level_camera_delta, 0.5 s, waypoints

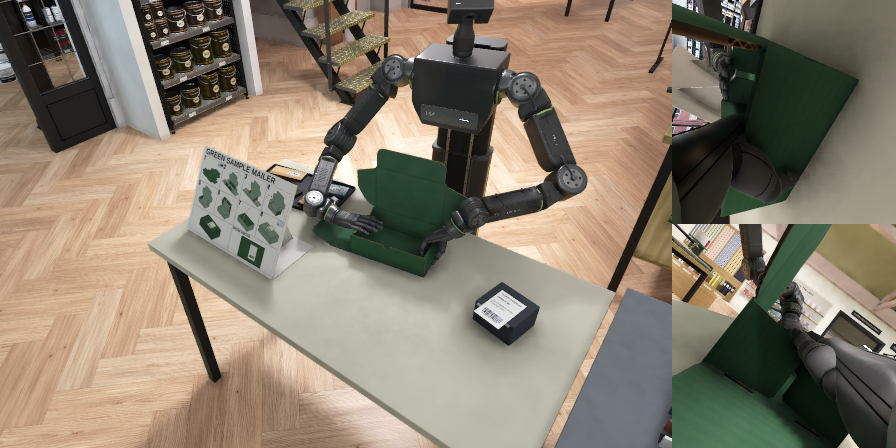R 51 1008 1209, 55 80 -23, 67 -59 -45, 23, tips 39 89 62, 22 121 81, 3 129 85, -15 122 82, -33 102 72. L 243 1002 1068, -20 87 -45, 87 -5 -49, 4, tips 11 -33 103, 18 -49 104, 4 -49 104, -11 -49 102, -23 -54 91. Base. Camera 1023, -3 62 78, 100 5 0

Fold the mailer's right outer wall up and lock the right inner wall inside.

R498496500501501500505t507494506i500500500m501500501r500500500l498496504 L500514498497501502496t507469481i499514494m500508496r501505498l500500500 B500500500
